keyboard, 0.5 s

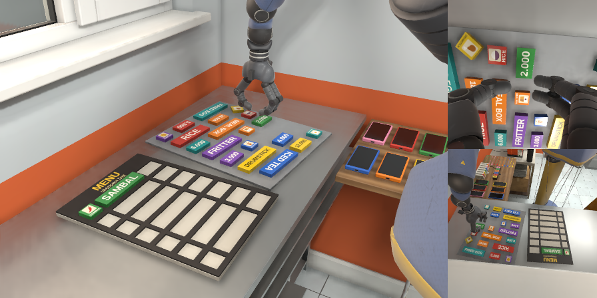R 108 599 1328, -1 100 -1, 82 0 -58, 38, tips 0 -31 159, 15 29 160, -15 29 161. Base. Camera 661, 0 49 87, 100 0 0

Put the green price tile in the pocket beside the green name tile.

> d20 f10 w22 e1
